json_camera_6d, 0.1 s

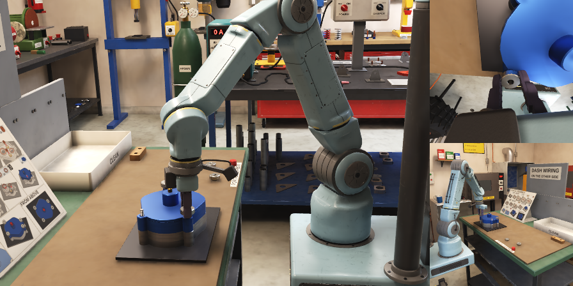R -58 141 1093, 1 95 30, -19 -29 94, 27. Base. Camera 563, -3 -95 -30
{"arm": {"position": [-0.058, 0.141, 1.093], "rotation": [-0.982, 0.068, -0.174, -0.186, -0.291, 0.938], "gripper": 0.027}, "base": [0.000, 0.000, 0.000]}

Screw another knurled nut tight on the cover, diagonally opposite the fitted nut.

{"arm": {"position": [-0.061, 0.142, 1.094], "rotation": [-0.960, -0.064, 0.273, 0.280, -0.290, 0.915], "gripper": 0.000}, "base": [0.000, 0.000, 0.000]}
